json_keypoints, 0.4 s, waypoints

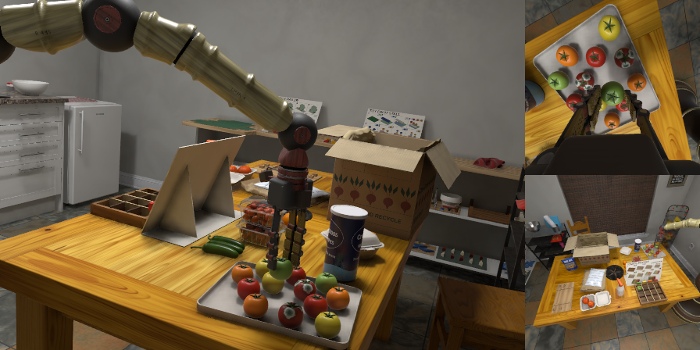R 635 -513 902, 0 0 -100, -100 9 0, 48. Base. Camera -161 -1076 1302, 76 61 -22, 64 -76 11
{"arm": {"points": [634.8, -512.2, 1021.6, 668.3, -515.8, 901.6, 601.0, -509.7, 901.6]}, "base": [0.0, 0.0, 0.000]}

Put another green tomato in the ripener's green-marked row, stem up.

{"arm": {"points": [601.5, -372.7, 1076.4, 632.4, -371.9, 956.3, 569.5, -374.0, 956.6]}}
